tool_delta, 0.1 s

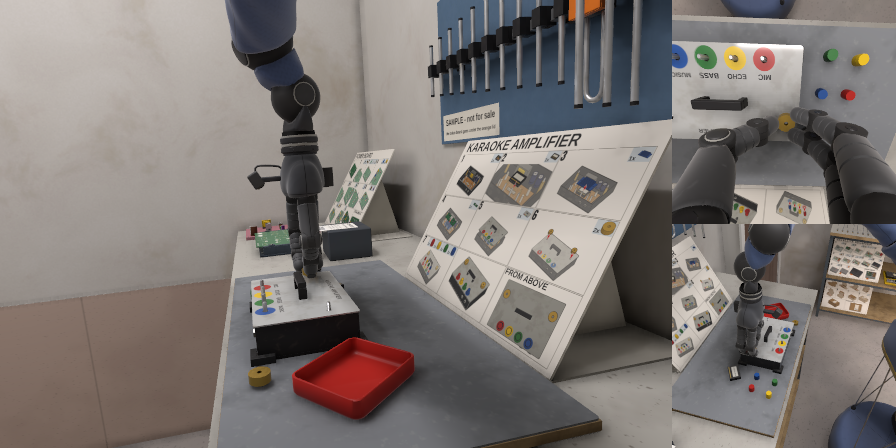R -57 166 671, 0 100 0, -18 0 98, 12, tips 0 -18 176, 15 17 178, -15 16 178. Base. Camera 252, -1 16 99, 100 7 0

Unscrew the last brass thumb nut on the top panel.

R500500501500499451488t500508496i500494498m500495498 B500500500
